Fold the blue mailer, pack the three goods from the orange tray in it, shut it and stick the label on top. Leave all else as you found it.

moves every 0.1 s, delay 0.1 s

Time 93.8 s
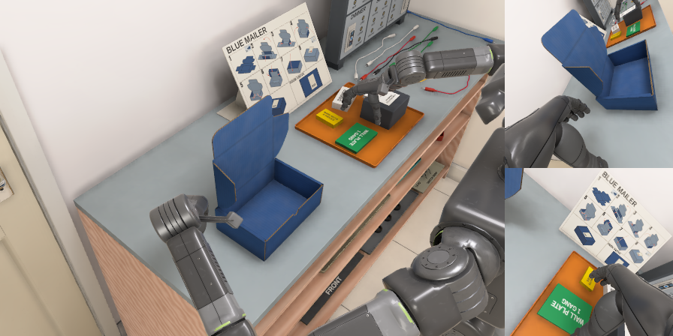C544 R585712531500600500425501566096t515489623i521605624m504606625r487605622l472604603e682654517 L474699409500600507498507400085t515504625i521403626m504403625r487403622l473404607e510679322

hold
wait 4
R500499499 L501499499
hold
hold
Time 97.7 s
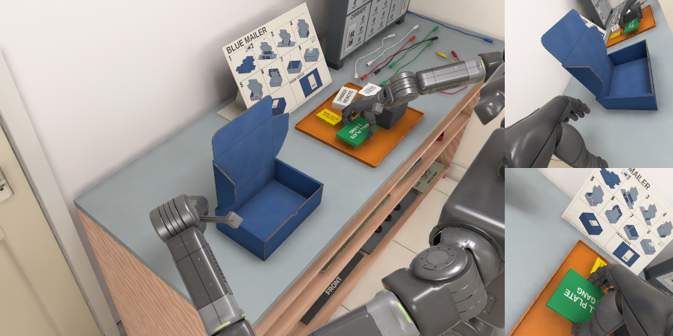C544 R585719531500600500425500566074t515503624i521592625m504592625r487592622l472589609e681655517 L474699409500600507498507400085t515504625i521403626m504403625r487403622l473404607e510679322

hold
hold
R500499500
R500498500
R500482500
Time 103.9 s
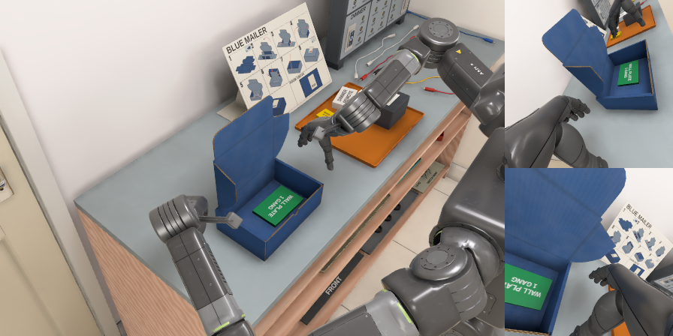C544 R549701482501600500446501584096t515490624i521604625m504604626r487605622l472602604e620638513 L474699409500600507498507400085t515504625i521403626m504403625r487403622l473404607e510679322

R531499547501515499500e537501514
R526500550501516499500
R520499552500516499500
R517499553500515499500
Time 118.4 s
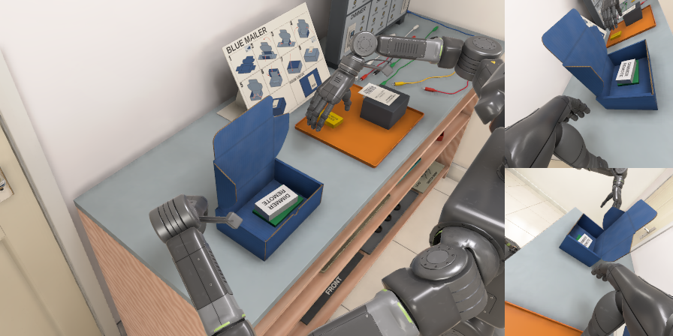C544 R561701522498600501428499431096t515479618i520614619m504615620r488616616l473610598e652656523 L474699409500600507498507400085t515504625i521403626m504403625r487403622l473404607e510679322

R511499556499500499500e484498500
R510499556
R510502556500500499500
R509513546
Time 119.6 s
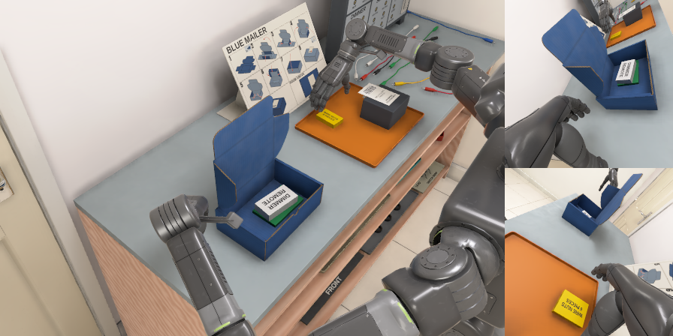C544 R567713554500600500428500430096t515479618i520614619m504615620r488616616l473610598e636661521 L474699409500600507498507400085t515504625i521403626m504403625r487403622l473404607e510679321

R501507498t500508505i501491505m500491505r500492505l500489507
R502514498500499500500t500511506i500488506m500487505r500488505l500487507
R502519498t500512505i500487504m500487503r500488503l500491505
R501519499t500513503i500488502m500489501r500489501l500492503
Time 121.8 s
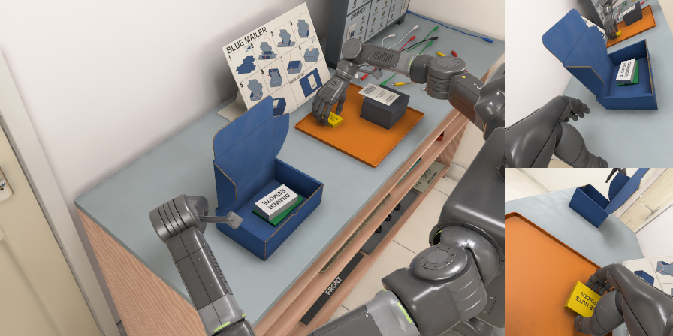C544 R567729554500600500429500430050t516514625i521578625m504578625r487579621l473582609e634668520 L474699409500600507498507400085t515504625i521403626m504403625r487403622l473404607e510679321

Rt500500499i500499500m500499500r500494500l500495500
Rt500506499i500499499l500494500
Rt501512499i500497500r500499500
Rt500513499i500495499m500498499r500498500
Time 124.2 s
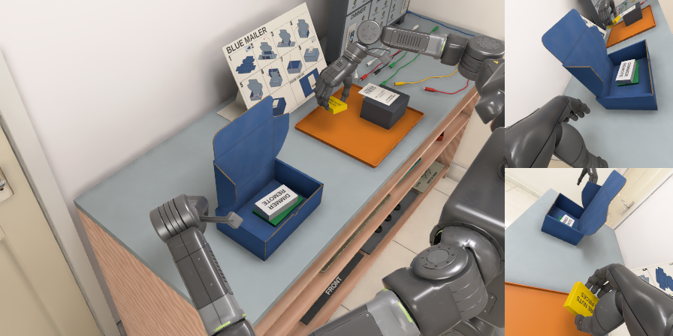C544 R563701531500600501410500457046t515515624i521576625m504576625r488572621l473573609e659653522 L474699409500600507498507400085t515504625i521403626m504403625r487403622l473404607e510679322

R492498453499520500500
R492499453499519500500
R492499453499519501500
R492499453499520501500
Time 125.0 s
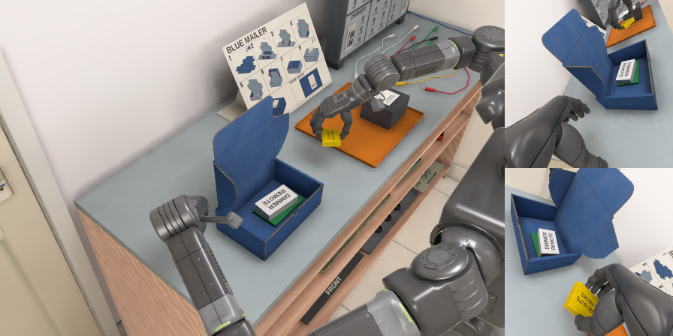C544 R556701493500600500401500510046t515515624i521576625m504576625r488572621l473573609e650646522 L474699409500600507498507400085t515504625i521403626m504403625r487403622l473404607e510679322

R470499455500514500500e439490491
R466499457500512500500e435491485
R464499458500512500500e435494480
R465498459500512501500e438496475
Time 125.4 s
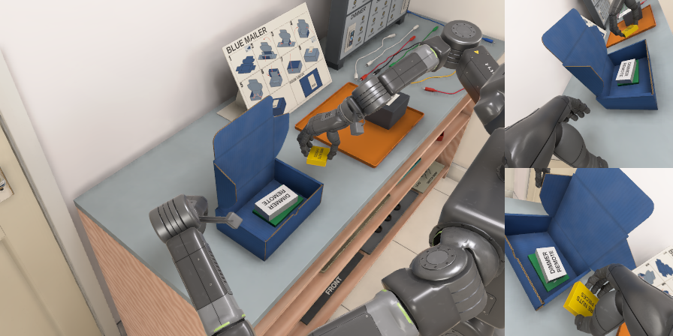C544 R543701474500600500405500530046t515515624i521576625m504576625r488572621l473573609e624642516 L474699409500600507498507400085t515504625i521403626m504403625r487403622l473404607e510679322

R465499459500511501500e441494470
R466499459500511500500
R465498459500511500500
R465498458499511501500
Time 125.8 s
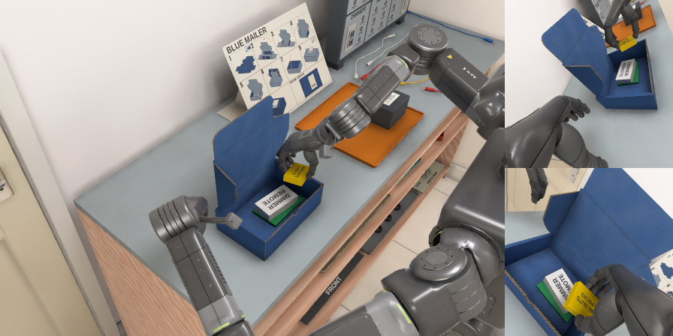C544 R528701457500600500411500545046t515515624i521576625m504576625r488572621l473573609e601640502 L474699409500600507498507400085t515504625i521403626m504403625r487403622l473404607e510679322

R466500459500511501500e455502455
R466501460500511501500e458507452
R465503462500510501500e462524454
R470518474500507500500e471544465
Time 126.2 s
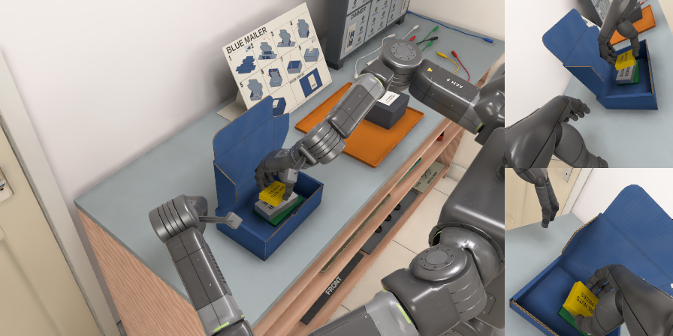C544 R513702440500600500419500558046t515515624i521576625m504576625r488572621l473573609e583645483 L474699409500600507498507400085t515504625i521403626m504403625r487403622l473404607e510679322

R478535492500504500500e483551479
R488548502500502501500e494554490
R496552503e500552494
R501542501e503543496
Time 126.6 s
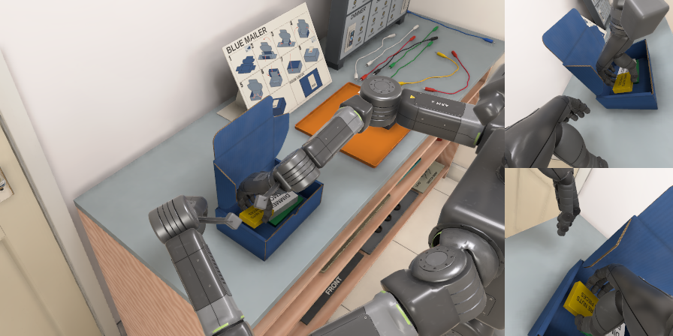C544 R504717436501600500422500563046t515515624i521576625m504576625r488572621l473573609e579666477 L474699409500600507498507400085t515504625i521403626m504403625r487403622l473404607e510679322

R502528501e502529496
R502515501e501514498
R501509501
R502505501
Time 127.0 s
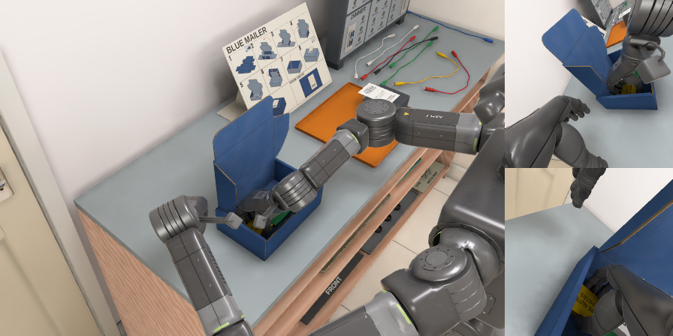C544 R504728436500600500422499563046t516515624i521576625m504576625r488572621l473573609e580674476 L474699409500600507498507400085t515504625i521403626m504403625r487403622l473404607e510679322

R502504501
hold
Rm501497501r500501501
hold
Rt500508499i499496499m500498500 Lt500496500i500504500m500505500r500504500l500504502
R502502501t500501500i500499500m499500499r500500501 Lt500490500i500510500m500510500r500510500l500509503
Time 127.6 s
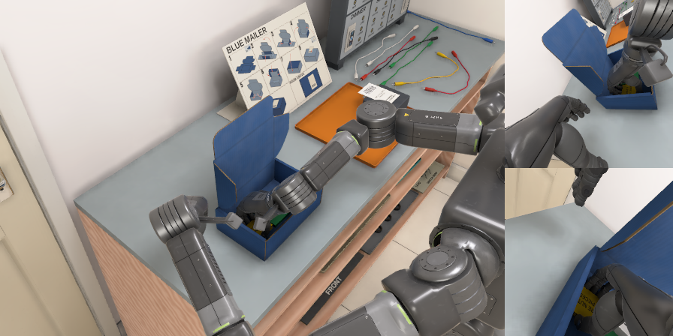C544 R504728436499600501422499563046t516514624i521576625m505576626r488572620l473573609e580674476 L474699409500600507498507400085t515504625i521403626m504403625r487403622l473404607e510679322

R502501501t500499500i500501500m499501499r500501500l500501500 Lt500489500i500511500m500512500r500512500l500512502
Rt500499500i500502500m500502499r500502500l500502500 Lt500489500i500511500m500512500r500511500l500512500
R503500501t500499500i500502500m500502500r500503500l500503500 Lt500490500i500511500m500512500r500512500
R503498501t500498500i500503500m500503500r500504501l500503500 Lt500490500i500511500m500512500r500512500l500509499
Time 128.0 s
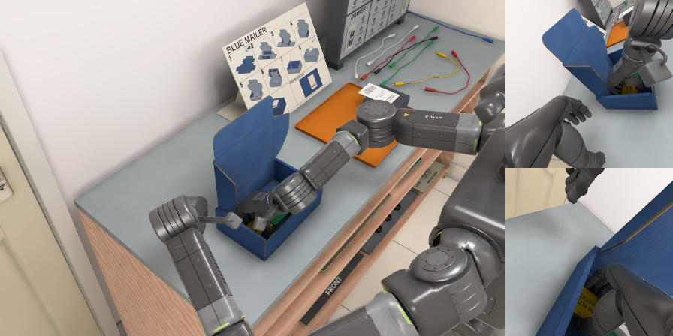C544 R504728436499600501422499563050t516512624i521577625m504577625r488572620l473574609e580674476 L474699409500600507498507400058t515490625i521417626m504418625r487417622l473420609e510679322

R502489500t500493500i500508500m500507500r500510501l500511500 Lt500490500i500512500m500511500r500512500l500505500
R503469499t499489500i500513500m500512500r500518501l500515499 Lt500490500i500506500m500505500r500506500l500506500
R505452498t499486500i500516500m500516500r499520501l500516497 Lt500495500m500501500r500504500
R508444497t499491500r499513500l500510497e498469504 Lt500494498i500506499m500504499
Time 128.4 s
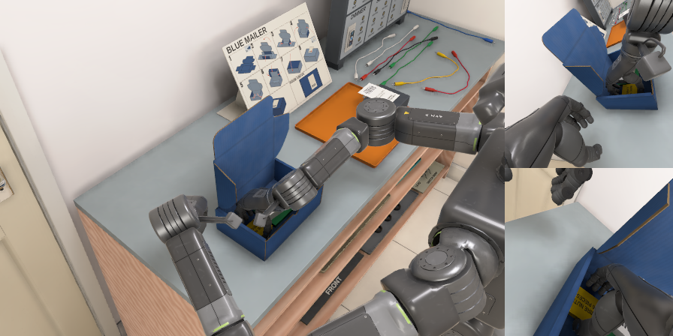C544 R505721436500600500422500563070t516503625i521589626m504588625r488588621l473588609e580669478 L474699409500600507498507400034t515478625i521429626m504430625r487430622l473428609e510679322

R514450500500497501500r500506500e503467511 Lt500499500i500502500m500501500
R523462512501491503500r500502500l500503499e515475528 Lt500496499i500503499
R531477526501486505500e529488544 Lt501486497i500506498m500503499
R535490534501483506500l499502499e539498551 Lt499500500i500500501m500501500
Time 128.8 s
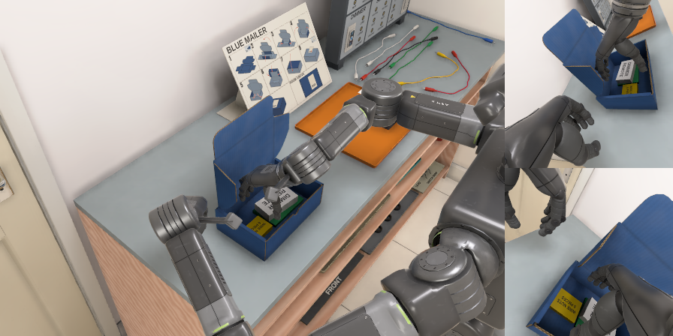C544 R511703438497600501417497556085t515497625i521597626m504596625r488597621l473597606e586659489 L474699409500600507498507400027t515474624i521433625m504431625r487431622l473429609e510679322

R535497536501482506500 Lt499504501i500497501
R534501536502482506500
R533501536502482506500 L508499499500498500500
R534501535501482506500e561505538 L527501498499491500500
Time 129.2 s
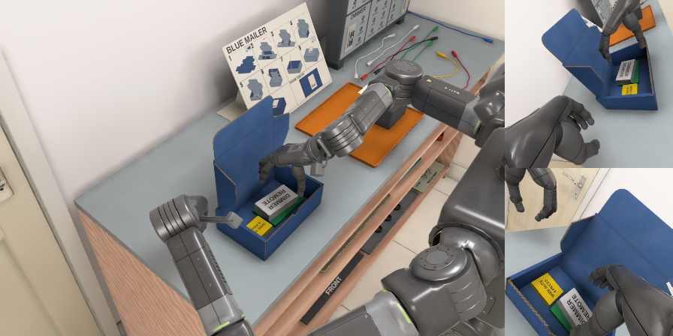C544 R523702451488599501408489537085t515497625i521597626m504596625r488597621l473595607e601661504 L474699409500600507498507400027t515474624i521432625m504432625r487431622l473429609e510679322

R534500535501483506500e565503533 L544502498498485500500
R535500536502483506500e569503527 L551502499498482500500
R535501537502482506500e572502520 L551502500499482499500
R534502538501482506500e573499514 L550503503499482499500
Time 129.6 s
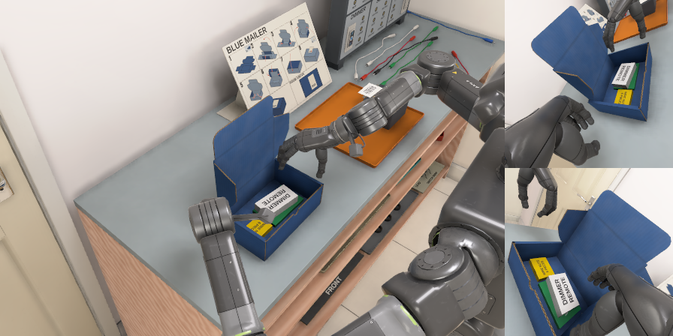C544 R538702468478598499403478509085t515497625i521597626m504596625r487597621l473595607e635663521 L491700409499600505519505402028t515475624i521432625m504432625r487431622l473429609e515676310

R531502537501482506500 L548502508498482499500
R528502539500482507500 L547502517498482499500
R522501540500483507500 L543500524498483499500
R514501537499485507500 L535499525499485499500
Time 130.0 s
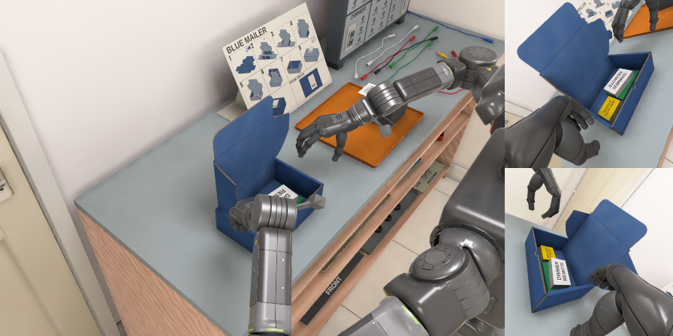C544 R550703483470595493406470484085t515497625i521597626m504596625r487597621l473595607e661661522 L511701413499600502543503410028t515475624i521432625m504432625r487431622l473429609e512680319

R508501534499487506500 L529499523499487499500
R505502533499488506500e513514497 L523503523499489499500
R505502535498487506500e508526496 L515509525499491500500
R505503534498486506500e502525497 L508513525499492500500
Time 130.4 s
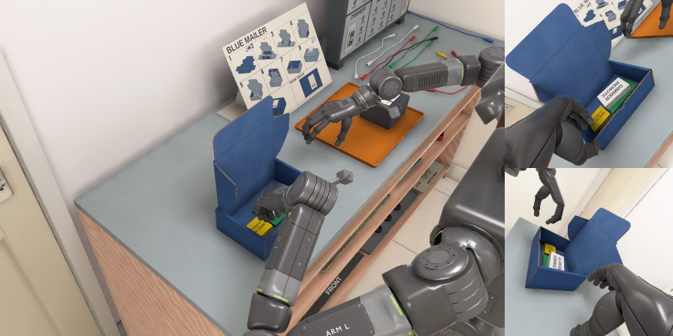C544 R553704498464592486414461468085t515497625i521597626m504596625r487597621l473595607e667666521 L522702423500600501558501419028t515475624i521432625m504432625r487431622l473429609e508687338

R503500522498490505500 L503509516
R501499507 L501504506
hold
R500498497501500500500
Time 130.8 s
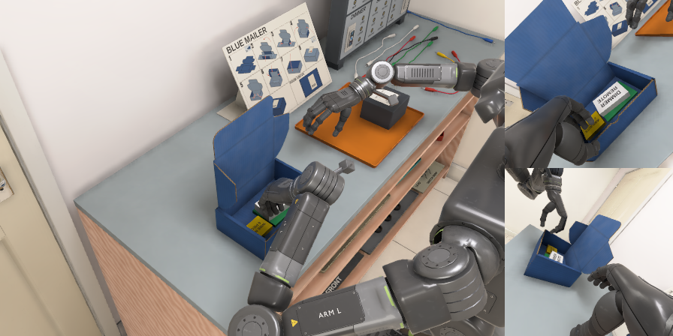C544 R554705506461590479420456460085t515497625i521597626m504596625r487597621l473595607e667670520 L523706429500600500563500422028t515475624i521432625m504432625r487431622l473429609e508689344

R500499498
hold
hold
R500500498
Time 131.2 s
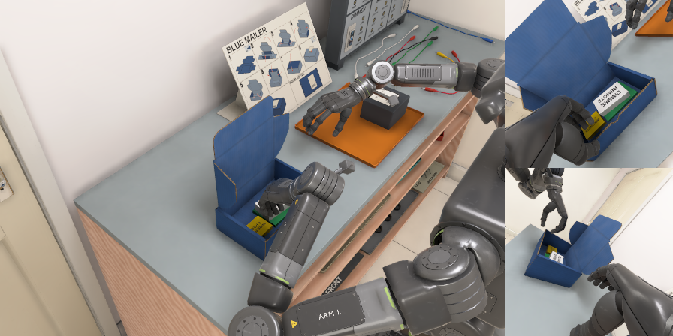C544 R553705506461590480420456460085t515497625i521597626m504596625r487597621l473595607e667670520 L523706429500600500563500422028t515475624i521432625m504432625r487431622l473429609e508689344

L500499498
hold
hold
hold
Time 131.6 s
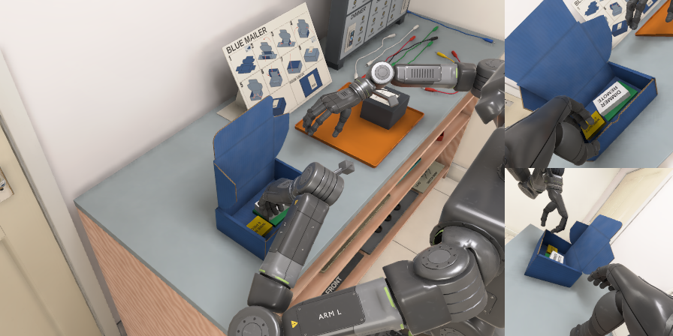C544 R553705505461590480420456459085t515497625i521597626m504596625r487597621l473595607e667670520 L523706429500600500563500422028t515475624i521432625m504432625r487431622l473429609e508689344

hold
Re500510498
Re500517497
Re499520496
Re498519496
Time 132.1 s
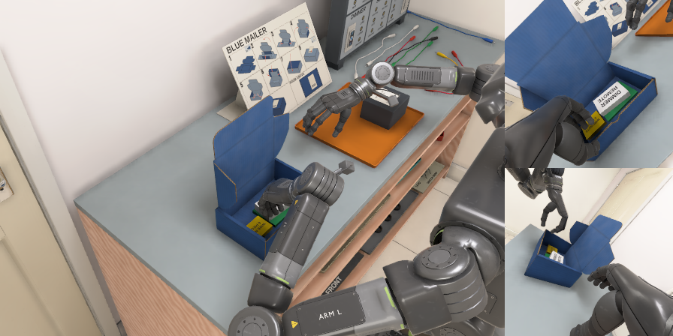C544 R553705505461590480420456459085t515497625i521597626m504596625r487597621l473595607e667675519 L523706429500600500563500422028t515475624i521432625m504432625r487431622l473429609e508689344

R500498499e498520495 L500499499
Re497521495
Re496522494
Re495522493
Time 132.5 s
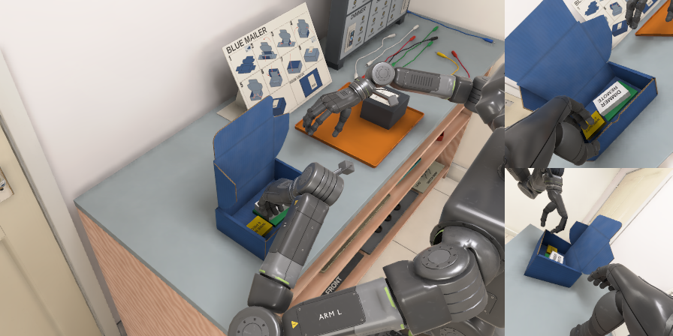C544 R553705505461590480420456460085t515497625i521597626m504596625r487597621l473595607e666684517 L523706429500600500563500422028t515475624i521432625m504432625r487431622l473429609e508689344

R496499501500500501500e491522493 L501508499
R488499507499501502500e484519495 L502527498
R481499512498501503500 L503543497
R477497514498501504500 L503550496
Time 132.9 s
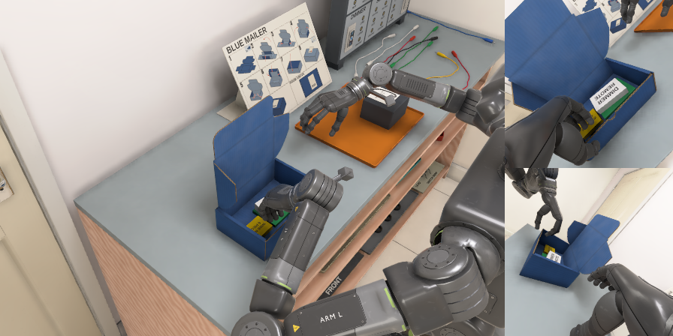C544 R549705508459588479421453461085t515497625i521597626m504596625r487597621l473595607e660691515 L523715429500600500563500422028t515475624i521432625m504432625r487431622l473429609e510693340

R477497514499500504500 L503544497
R478498513499501504500 L503530497
R478498508498501504500 L502517498
R479499498498500505500 L501510499e502501496
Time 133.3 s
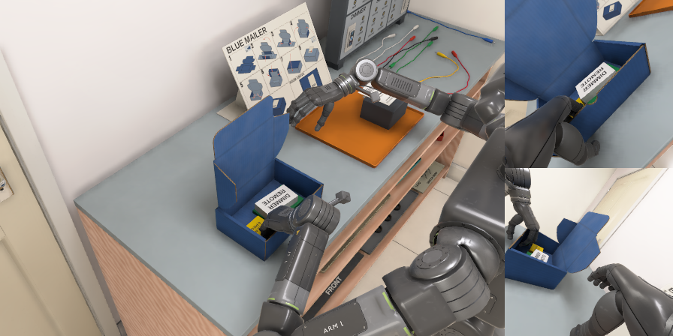C544 R539704513454585477423448463085t515497625i521597626m504596625r487597621l473595607e650694514 L524729428500600500563500422028t515475624i521432625m504432625r487431622l473429609e514699335

R480499488499499505500 L500507500e500500498
R483500481499499504500 L500505499
R492502478499500503500 L501505498
R509502476499501502500 Lm500498501
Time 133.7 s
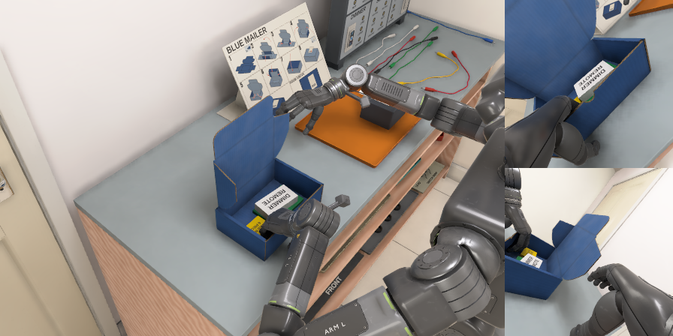C544 R532705507449582474427443463085t515497625i521597626m504596625r487597621l473595607e645697512 L524730428499600501563501422027t515475624i521434625m504433625r487431622l473429609e514699335

R522502475500503500500 Li500497501
R528502473500505499500
R524501472501509497500
R519499471502513496500 Li500496501m500497501
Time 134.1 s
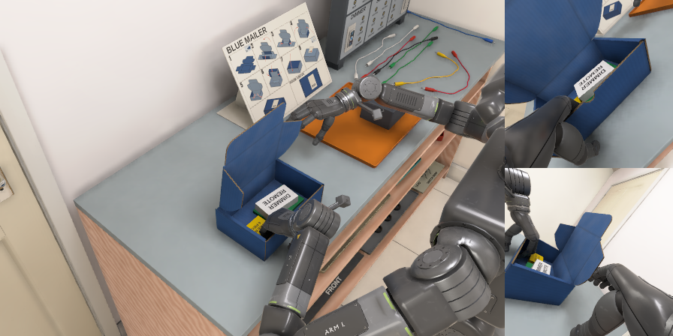C544 R542706497449583479423444469085t515497625i520597625m504596625r487597621l473595607e659697512 L524730428499600501563502422027t515475624i521434625m504433625r487431622l473429609e514699334

R513496471502515495500e519483506
R506496471501516495500e505493502 Li500495502
R500494472500517495500i502499500e489508497
R495494473500518494500e476519493 Lm500497501
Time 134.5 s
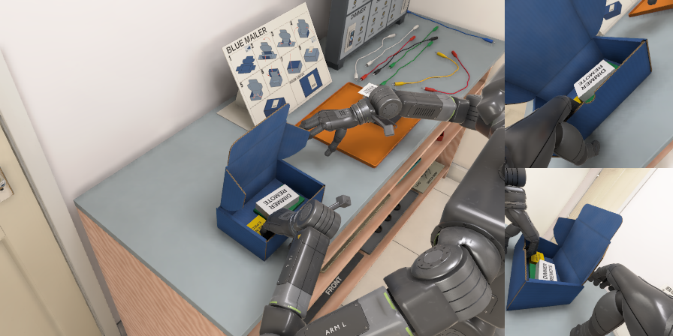C544 R546705486451587492414451487085t515497625i520596625m504596625r487597621l473595607e662694513 L524730428499600501563502422027t515475624i521434625m504432625r487431622l473429609e514698334

R491493475500518495500 Li501494501
R487493476501518495500i502501500 Li501494501
R484494477500518496500
R481494478500519497500i502502500 Li501493501m500499501
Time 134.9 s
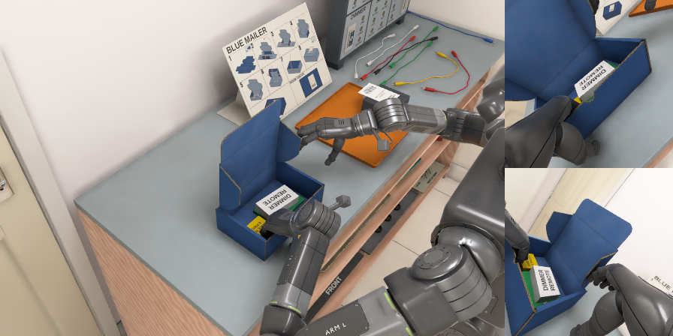C544 R542703477456590504411456510084t515497625i521595626m504596625r487597621l473595607e646704508 L524730428499600501563502422028t515475624i521433625m504431625r487431622l473429609e514698334

R478495480500519497500
R475496481500519498500i502503499
R472497483500519499500 Li500493502
R469498488501518500500i501504499
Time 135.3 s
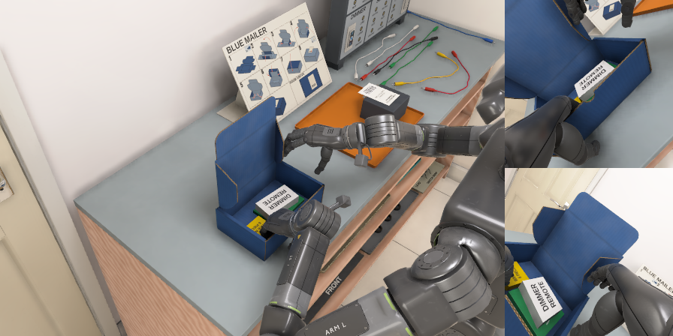C544 R533701469460591515416458534084t515497625i522595625m504596625r487597621l473595607e624709498 L524730428499600501563502422028t515475624i521432625m504431625r487431622l473429609e514698334

R465499492502518501500e453494477 Lm500500501
R462501496502517502500i501504500e458489480
R469501499502514502500i500504500e468491483
R483501500 Li500493501m500501501
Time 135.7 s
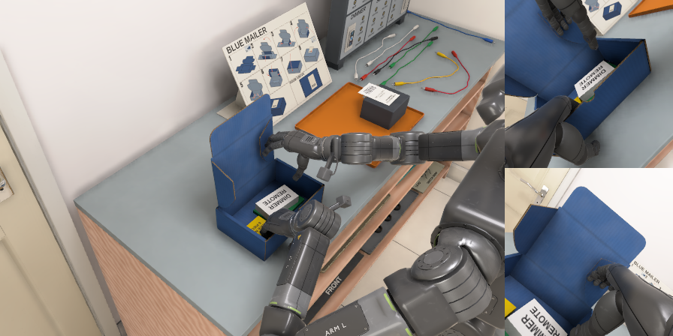C544 R520701467463589525426455550085t515497625i522597625m504596625r487597621l473595607e610707491 L524730428499600502562502422029t515475624i521432626m504430626r487431622l473429609e514698334

R503500498500500500500i500503499
R525499493499494499500
R540498488498490498500 Lm500501500
R546497485498488497500e526506514
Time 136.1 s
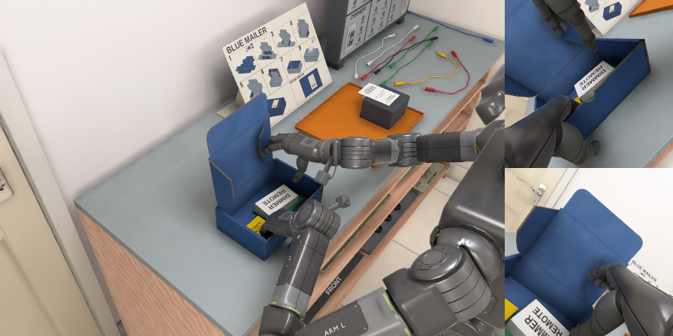C544 R526701464462590523424456548086t515497625i522599625m504596625r487597621l473595607e611708490 L524730428499600502562502422029t515475624i521431626m504431626r487431622l473429609e514698335

R545496492498488496500i499500500e528502518 Lm500501500
R542494509498488494500i499499500
R537492524497488492500i499498501 Lm500502500
R533491534497488492500
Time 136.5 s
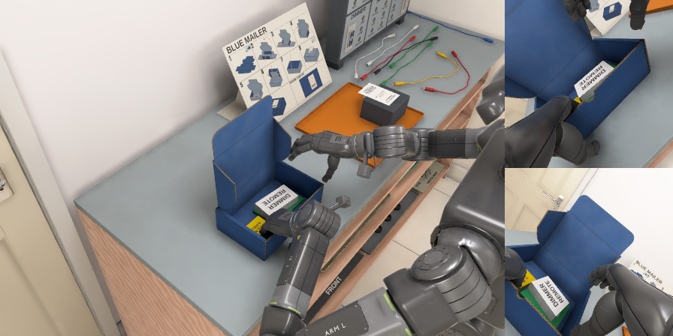C544 R543699466466593514414463535086t515497625i521598625m504596625r487597621l473595607e625707499 L524730428499600502562502422029t515475624i521431626m504431626r487431622l473429609e514698334

R525492531497490494500
R514495518i500499500
hold
R499500499500500499500 Li500495500m500502499
